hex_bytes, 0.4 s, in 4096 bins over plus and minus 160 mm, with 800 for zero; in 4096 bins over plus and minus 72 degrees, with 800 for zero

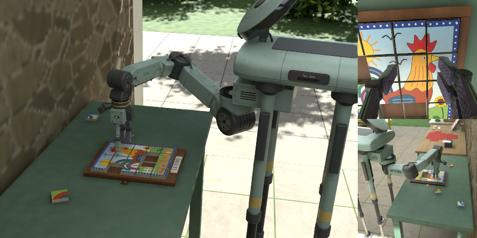R -194 775 1505, 0 100 0, 22 0 97, 63. Base. Camera 1676, 1 41 91, 100 -2 0

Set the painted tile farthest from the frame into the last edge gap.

AEAB5974F7FB800A25794800800800
